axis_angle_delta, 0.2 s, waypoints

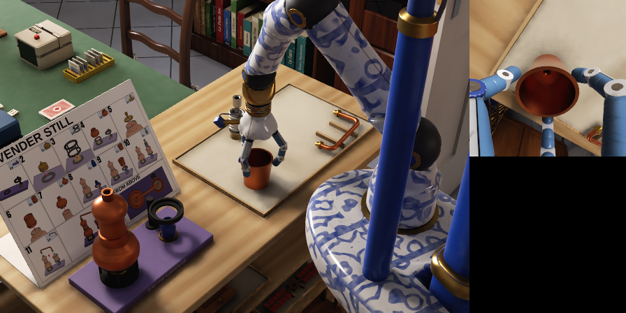R 424 133 76, 0 0 -100, 51 -86 0, 75, tips 0 -48 147, 38 22 147, -38 22 147. Base. Camera -781 841 1221, 68 -37 -63, -48 -88 0

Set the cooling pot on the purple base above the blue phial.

position: 0.0 0.0 0.0; rotation: 0.64 -0.75 -0.14 0.1; gripper: 5.4; thumb: 0.0 0.9 0.0; index: -0.9 -0.5 0.0; middle: 1.0 -0.6 0.0
base: 0.0 0.0 0.0
